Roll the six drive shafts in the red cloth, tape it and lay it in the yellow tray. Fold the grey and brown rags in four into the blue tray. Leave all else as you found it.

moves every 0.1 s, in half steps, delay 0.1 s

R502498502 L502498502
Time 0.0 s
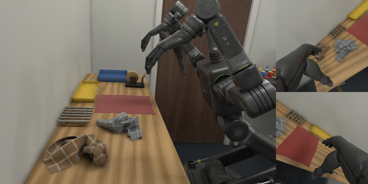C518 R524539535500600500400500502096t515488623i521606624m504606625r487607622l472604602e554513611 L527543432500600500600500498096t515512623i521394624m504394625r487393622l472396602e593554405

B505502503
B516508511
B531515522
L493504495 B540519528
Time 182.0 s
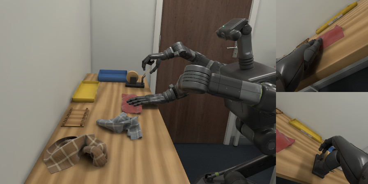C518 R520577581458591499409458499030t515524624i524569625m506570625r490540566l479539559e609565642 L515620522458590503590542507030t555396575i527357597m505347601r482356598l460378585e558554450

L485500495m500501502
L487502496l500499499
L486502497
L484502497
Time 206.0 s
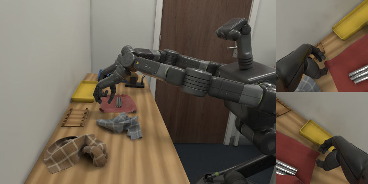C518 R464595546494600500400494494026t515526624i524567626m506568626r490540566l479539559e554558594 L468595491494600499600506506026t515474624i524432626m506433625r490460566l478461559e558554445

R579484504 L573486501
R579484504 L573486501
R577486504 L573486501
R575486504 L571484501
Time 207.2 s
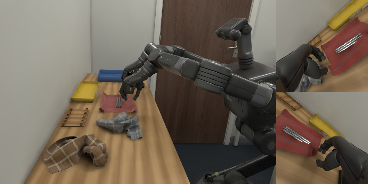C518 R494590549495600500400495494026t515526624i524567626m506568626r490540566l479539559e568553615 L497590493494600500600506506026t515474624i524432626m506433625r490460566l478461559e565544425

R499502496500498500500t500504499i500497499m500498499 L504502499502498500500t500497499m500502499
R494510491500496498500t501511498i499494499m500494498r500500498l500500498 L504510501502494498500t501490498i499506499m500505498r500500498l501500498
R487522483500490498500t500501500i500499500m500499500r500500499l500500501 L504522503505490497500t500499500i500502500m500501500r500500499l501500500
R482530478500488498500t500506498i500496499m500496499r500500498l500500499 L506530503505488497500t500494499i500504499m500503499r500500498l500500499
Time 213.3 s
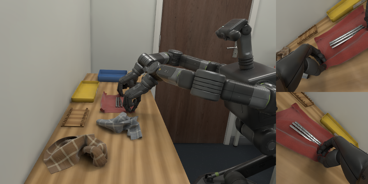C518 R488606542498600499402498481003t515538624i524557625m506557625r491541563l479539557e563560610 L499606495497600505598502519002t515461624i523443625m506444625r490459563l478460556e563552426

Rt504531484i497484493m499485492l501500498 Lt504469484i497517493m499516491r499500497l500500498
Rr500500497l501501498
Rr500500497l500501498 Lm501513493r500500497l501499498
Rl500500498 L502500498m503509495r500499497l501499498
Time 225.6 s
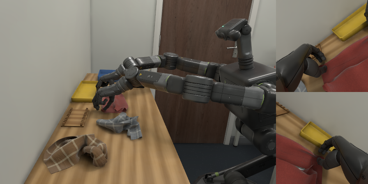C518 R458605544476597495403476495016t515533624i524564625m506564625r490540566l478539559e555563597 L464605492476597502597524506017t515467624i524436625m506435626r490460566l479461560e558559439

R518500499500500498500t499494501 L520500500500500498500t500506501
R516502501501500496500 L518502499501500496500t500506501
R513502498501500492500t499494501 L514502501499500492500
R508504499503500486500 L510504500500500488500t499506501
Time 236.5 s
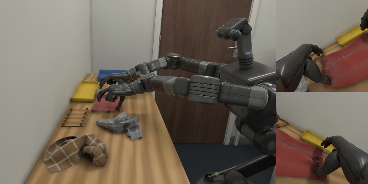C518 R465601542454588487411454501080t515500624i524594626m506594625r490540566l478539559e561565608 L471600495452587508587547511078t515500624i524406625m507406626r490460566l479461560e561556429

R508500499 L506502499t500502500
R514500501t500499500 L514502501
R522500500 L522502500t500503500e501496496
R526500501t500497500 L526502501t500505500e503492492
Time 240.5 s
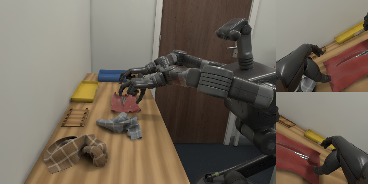C518 R492592544457589487410456500070t515505624i524590626m506589625r490540566l478539559e573561621 L495592496455589508589544510071t515497625i524411625m506411626r490460566l479461560e566547421

R503504496505498485500t500512500i500489500m500488500 L486492487497500483500t500490500i500512500m500512500
R505504497505498485500t500510500i500489500m500488500 L486492487497502483500t500490500i500512500m500512500
R505502497505498483500t500509500i500488500m500488500 L486492487497502483500t500490500i500512500m500513500
R503502496505500483500t500509500i500487500m500489500 L486492487497502483500t500490500i500512500m500512500
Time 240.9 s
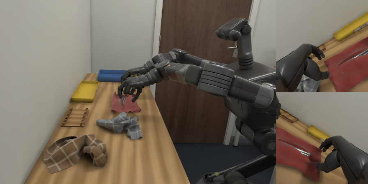C518 R493594544468594490405467498041t515519624i524576626m506574625r490540566l478539559e571559619 L492591494466594506594533508043t515484625i524427626m506426626r490460566l479461560e566546421

R503504496505500483500t500508500i500494500m500495500 L486492487499500484500t500490500i500506500m500506500e498494510
R505504497505498483500t500502500i500495500m500496500 L488492490499500484500t500499500i500501500e497492514
R505504497505498485500t500503500 L488492490497502483500t501491498i499506499m500506498r500500499l500499499
R503504496505498485500t500502499i500496499m500497499 L488494490497502483500t500498500i500502500m500501500r500501500
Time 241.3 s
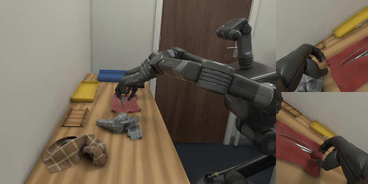C518 R493595544480598494402480496025t515526624i524566626m506566626r490540566l478539559e569557616 L490590492478597505597522507026t515476625i524434626m506435626r490460566l479461560e566544422

R503506496505498485500t501510498i499494498m500495498r500500498l501500498 L486496487497500483500t500495500
R503506496505500485500t500501500i500499500m500499500r500501500l501500500 L488496490499500486500t500493499i500503499m500502499r500500499
R505510497504500487500t500504500i500498500m500498500r500500499l500500499 L493494493499502492500t500498500i500499500m500499500r500499500l500501501
R507514497504500491500t499497501i501503501m500503501r500500501l500500501 L499496496499502496500
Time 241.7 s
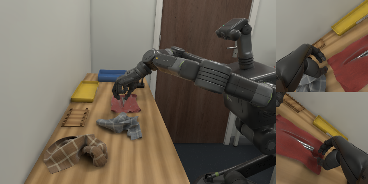C518 R494597543491600497401491495016t515531623i523562625m506562625r490540565l479539559e567555614 L487589490489599504599510506015t515469624i524439625m506438625r490460565l479460559e565544425

R506516499503500492500 L503496496r500500501
R506516499503500492500
R504514499503500494500
R504510499503500496500t500499500
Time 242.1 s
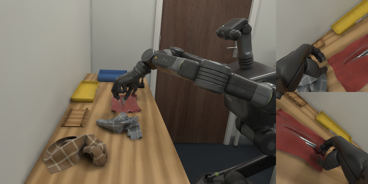C518 R495601543497600499400497494020t515530624i524564625m506565625r490540566l479539559e566556612 L487589490491600503599509505019t515470624i524436625m507436625r490460566l479461560e565544426

R502504498
hold
hold
R502500498
R502504498
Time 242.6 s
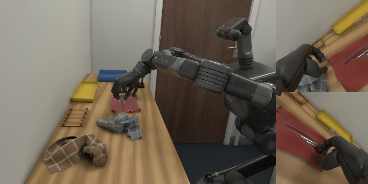C518 R495602543498600500400498494021t515529624i524564625m506565625r490540566l479539559e565556611 L487589490490599503599509505019t515470624i524436625m507436625r490460566l479461560e565544426

R502508498
R502510498
R504512499
R504512499
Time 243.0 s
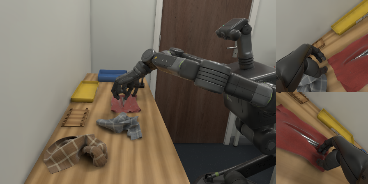C518 R495604543498600500400498494021t515529624i524564625m506565625r490540566l479539559e565557611 L487589489490599503599509505019t515470624i524436625m507436625r490460566l479461560e565544426

R502508498
R502506498
hold
Ri500501500
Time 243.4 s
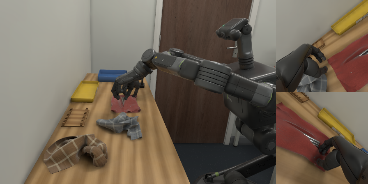C518 R496606543498600500400498494020t515529624i524564625m506565625r490540566l479539559e565558612 L487589489490599503599509505019t515470624i524436625m507436625r490460566l479461560e565544426

hold
Ri499502500
Rt500501501i500498500m500498500
Rt500503500i500496500m500495500
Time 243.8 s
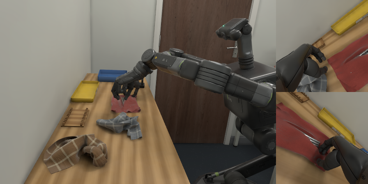C518 R496606543498600500400498494020t515530624i523565625m506565625r490540566l479539559e565558612 L487589489491599503599509505019t515470624i524436625m507436625r490460566l479461560e565544426

Rt500504500
R502504498t501507498m500497499
Rt502519494i499492497m500492496r500500498l500500498
Rt504528488i498487495m499488494r500500497
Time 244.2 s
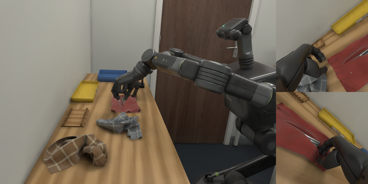C518 R496606543498600500400498494010t515535623i524560625m506560624r490540566l479539559e565558612 L487589489491599503599509505019t515470624i524436625m507436625r490460566l479461560e565544426

Rt503521491i498489496l501500497
Rt502512495i498492498m499494498r500500497
Rt502509497i499494498m500495499r500500497l501501498
Rt502506498i499495498m500496499l500500498
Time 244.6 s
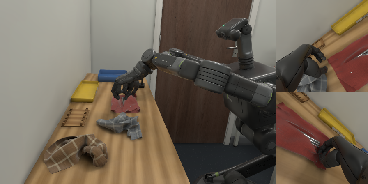C518 R496606543498600500400498494000t515545620i523557624m505555623r490540562l479540556e565558612 L487589489490599503599509505019t515470624i524436625m507436625r490460566l479461560e565544426

Rt501503500i500496499m500497500r500500497l500500498
Rt500500501i500497500m500499500l500500498
Rt500498501i500499500m501500500r500501497l500501498
Rt500497501m501500500
Rt500497501m500500501r499502499
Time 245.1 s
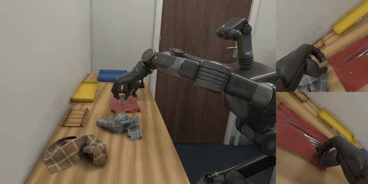C518 R496606543498600500400498494000t516543622i524556624m506555624r490540558l479540553e565558612 L487589489490599503599509505019t515470624i524436625m507436625r490460566l479461560e565544426

Rt500497501m500501501r500501501l500500501
Rt500497501i500500501r500500503l500499502
Rt500498501r500499504l500499503
Rt501508498i499496499m500497499
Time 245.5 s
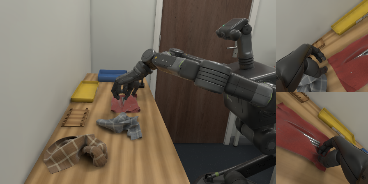C518 R496606543498600500400498494001t516540623i523556625m506555624r490541560l478540554e565558612 L487589489490599503599509505019t515470624i524436625m507436625r490460566l479461560e565544426

Rt502521491i498490496m499491495r500501500l501500500
Rt504529484i497485493m499486492r500501498l501501498
Rt504528485i497485493m499487493r500500497
R502500500r500500497l500501498
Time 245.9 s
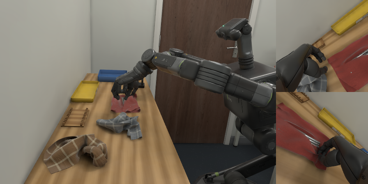C518 R495606543498600500400498494000t515544622i523555624m507554623r490541560l479540554e565558612 L487589489491599503599509505019t515470624i524436625m507436625r490460566l479461560e565544426

Rl500500498
Ri497485493r500501498l500501498
hold
Rr499501498l500501499
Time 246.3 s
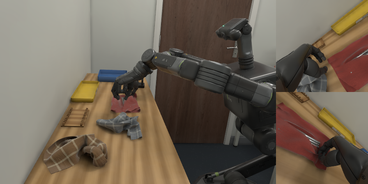C518 R495606543498600500400498494000t515544622i522555624m507553623r490542557l478541552e565558612 L487589489490599503599509505019t515470624i524436625m507436625r490460566l479461560e565544426

hold
Rr499501499
hold
R502498498
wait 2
R502496498
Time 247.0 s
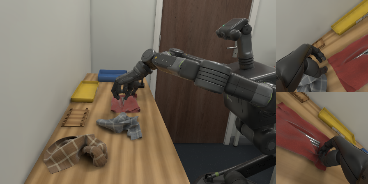C518 R496606543498600500400498494000t514544622i521555624m506553623r489543556l478542551e565558612 L487589489490599503599509505019t515470624i524436625m507436625r490460566l479461560e565544426

R502492498
R502486498
R500482498
R498482500500500498500
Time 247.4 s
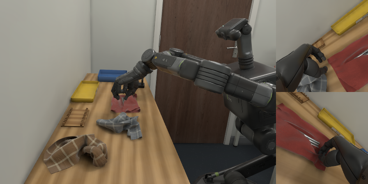C518 R496605543498600500400498494000t514544622i521555624m506553623r489543556l478542551e565557612 L487589490491599503599509505019t515470624i524436625m507436625r490460566l479461560e565544426

R496482499
R492484499501500496500
R488484500501500492500
R486486499500500490500
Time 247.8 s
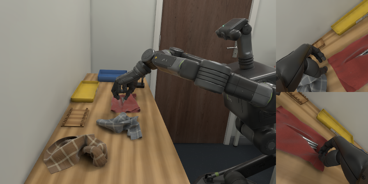C518 R494602543501600501400501494000t514544622i521555624m506553623r489543556l478542551e564556610 L487589490490599503599509505019t515470624i524436625m507436625r490460566l479461560e565544426

R486488497500500490500
R486490497499500492500i500484493e488490479
R486492499501500492500
R486498499501500494500m499487493
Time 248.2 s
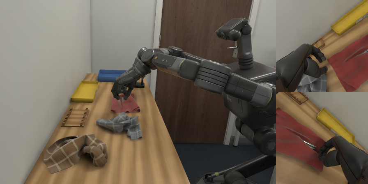C518 R491600543508600500400508494000t516544622i524555624m506553623r489543556l478542551e562554607 L487589489491599503599509505019t515470624i524436625m507436625r490460566l479461560e565544426

R486500499501500494500i495486494
R486504499501500494500t503527485
R486504499501500494500m496486493
R486504499499500494500
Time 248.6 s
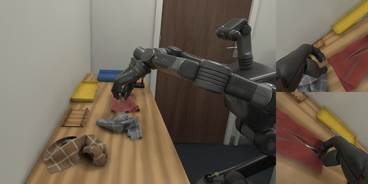C518 R488601543513599501401513494000t516545622i525553624m509553624r489543556l478542551e560554603 L487589489490599503599509505019t515470624i524436625m507436625r490460566l479461560e565544425

R484504497499500494500i495486494
R486502499501500496500
R492502499
R496498499500500500500
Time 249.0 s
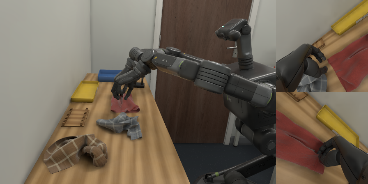C518 R485602543517599501402517494000t515545622i523553625m504551623r489543556l478542551e558555600 L487589489491599503599509505019t515470624i524436625m507436625r490460566l479461560e565544425

R500498500
hold
hold
hold
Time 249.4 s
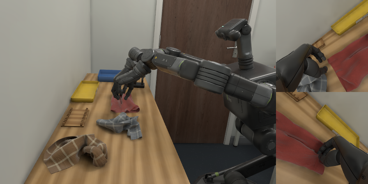C518 R484602543517599501402517494000t515544622i523553625m504551623r489543556l478542551e558555599 L487589489490599503599509505019t515470624i524436625m507436625r490460566l479461560e565544425

hold
Rt504521490i498490495m501492495r500500501l501499501
Rt502503498i499500499m501503499r500500503l501498503
R500496498t500488502i500510501m502512502r500499506l500499505
Rt500483503i499511501m501513502r500498508l501498507
